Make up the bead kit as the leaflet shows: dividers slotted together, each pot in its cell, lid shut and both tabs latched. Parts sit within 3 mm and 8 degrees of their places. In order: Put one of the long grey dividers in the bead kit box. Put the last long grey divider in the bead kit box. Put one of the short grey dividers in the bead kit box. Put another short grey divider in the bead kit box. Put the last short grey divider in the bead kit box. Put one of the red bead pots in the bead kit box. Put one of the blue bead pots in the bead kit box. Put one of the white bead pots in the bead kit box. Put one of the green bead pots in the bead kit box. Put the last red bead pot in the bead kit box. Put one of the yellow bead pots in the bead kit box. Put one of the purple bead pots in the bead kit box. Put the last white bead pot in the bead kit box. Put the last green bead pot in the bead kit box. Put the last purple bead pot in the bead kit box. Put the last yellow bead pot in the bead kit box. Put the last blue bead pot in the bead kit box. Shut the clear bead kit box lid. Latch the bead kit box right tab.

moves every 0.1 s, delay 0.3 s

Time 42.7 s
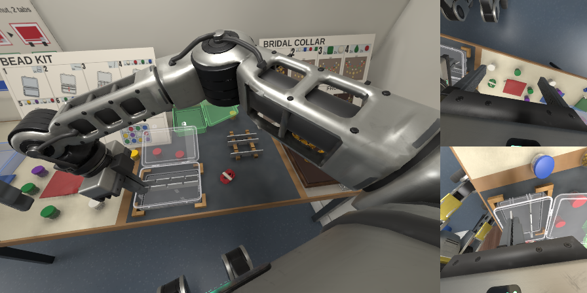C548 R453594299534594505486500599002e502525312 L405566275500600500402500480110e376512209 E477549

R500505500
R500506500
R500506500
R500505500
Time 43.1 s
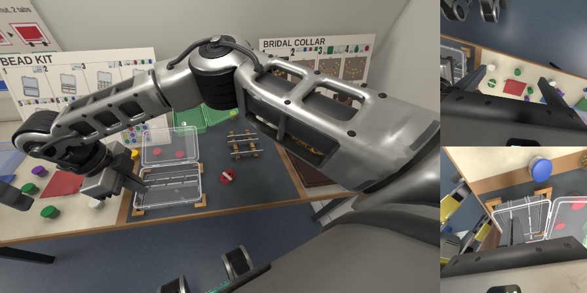C548 R453595300535594505487500599002e502526312 L405566275500600500402500480110e376512209 E477549

R500505500
R500505500
R500505500
R500506500
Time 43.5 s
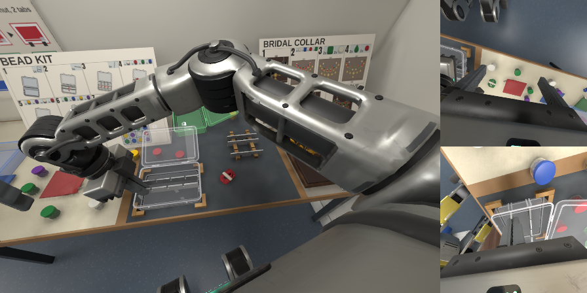C548 R453597300535594505487500599002e502527311 L405566275500600500402500480110e376512209 E477549

R500506500
R500505500
R500505500
R500505500
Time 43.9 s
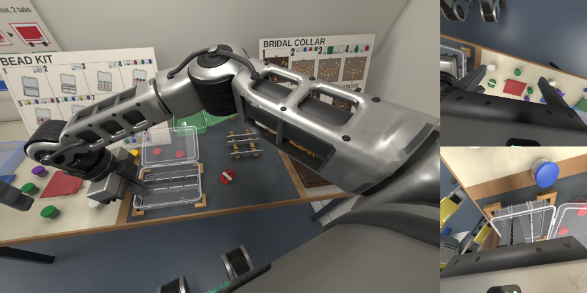C548 R453600300535594505487500599002e501529311 L405566275500600500402500480110e376512209 E477549

R500505500
R500504500
hold
hold
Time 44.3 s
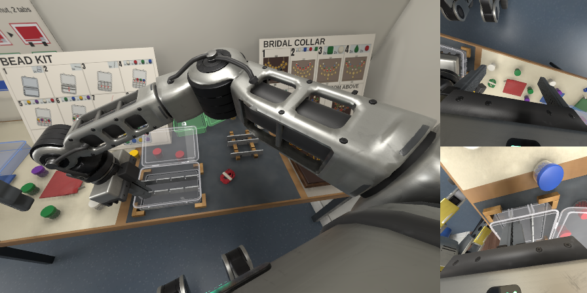C548 R453602300535594505487500599002e501530311 L405566275500600500402500480110e376512209 E477549

R500500500
hold
hold
hold
R500500500500500500514
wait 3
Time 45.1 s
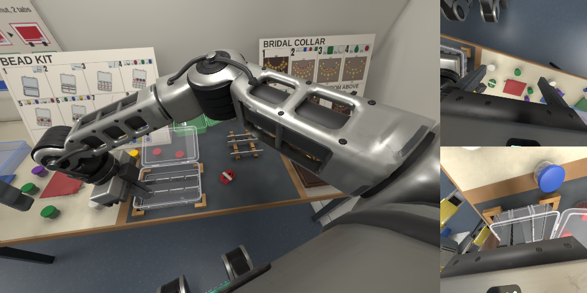C548 R453603300535594505487500599002e501530311 L405566275500600500402500480110e376512209 E477549

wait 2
R500487500
R501474501
R507468505500500501500
R515471511499500502500
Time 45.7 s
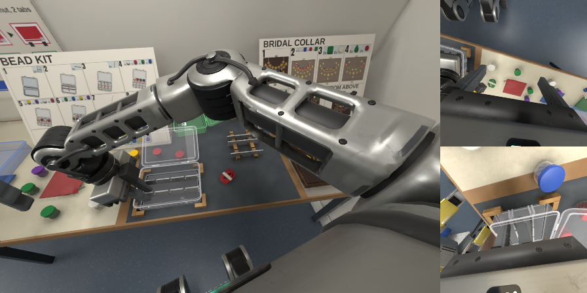C548 R453602300535594505487500599016e501530311 L405566275500600500402500480110e376512209 E477549

R526481521499500504500
R535492529499500505510
R539497532499500506500
R540500532499500506500
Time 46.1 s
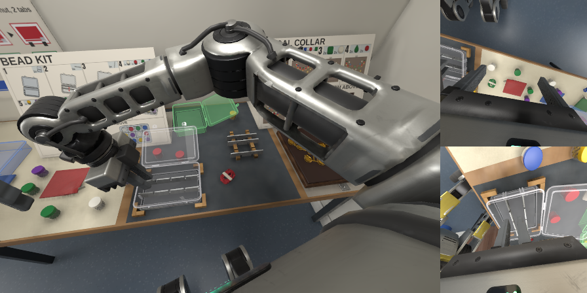C548 R457589303532595504487500599016e506523315 L405566275500600500402500480110e376512209 E477549

R540500532499499505500
R540500532499499505500
R540501532499500506500
R540501532499500506500
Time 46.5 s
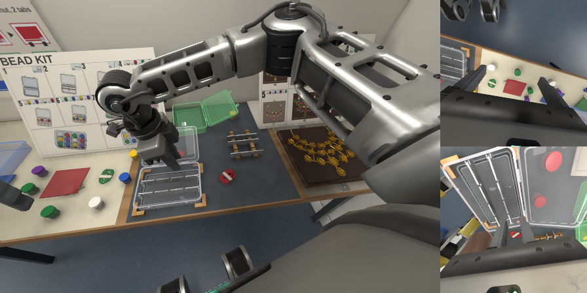C548 R477588319522597503486500599026e534519328 L405566275500600500402500480110e375512209 E477549

R540500532499500505500
R539500532499500505500
R539500532499500505500
R540501532500500506500e542502490
